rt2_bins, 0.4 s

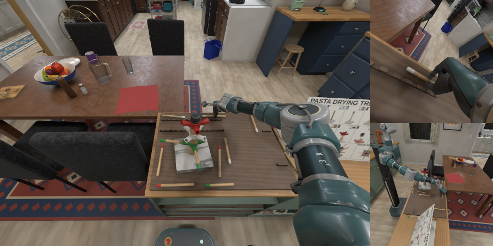R 726 -186 27, 0 0 -100, 100 -4 0, 0, tips 16 36 124, 17 57 126, 6 45 65, -10 42 58, -22 41 52. Base. Head 0 50. Camera 132 -2 665, 64 0 -77, 0 -100 0

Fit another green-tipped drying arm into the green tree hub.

0 128 94 128 128 129 131 255 128 128 128 128 128 128 128 128 128 128 128 128 128 128 128 128 128 128 128 128
